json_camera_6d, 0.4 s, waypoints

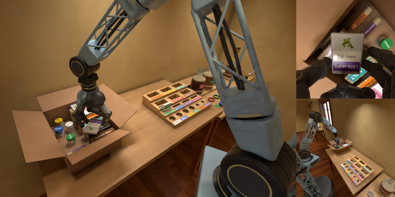R -247 106 736, -4 84 54, -99 -12 11, 60, tips 0 -41 176, 30 53 178, 0 42 178, -30 -25 119. Base. Camera 667, 5 -84 -54
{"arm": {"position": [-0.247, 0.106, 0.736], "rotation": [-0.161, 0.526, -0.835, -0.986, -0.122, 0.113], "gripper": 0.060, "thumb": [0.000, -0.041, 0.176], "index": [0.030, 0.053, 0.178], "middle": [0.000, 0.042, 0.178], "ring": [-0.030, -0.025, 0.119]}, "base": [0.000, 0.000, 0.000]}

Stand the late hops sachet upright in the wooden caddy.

{"arm": {"position": [-0.277, 0.112, 0.713], "rotation": [0.425, 0.500, -0.754, -0.904, 0.201, -0.377], "gripper": 0.045, "thumb": [0.000, -0.036, 0.176], "index": [0.030, 0.053, 0.178], "middle": [0.000, 0.034, 0.177], "ring": [-0.030, -0.025, 0.119]}, "base": [0.000, 0.000, 0.000]}
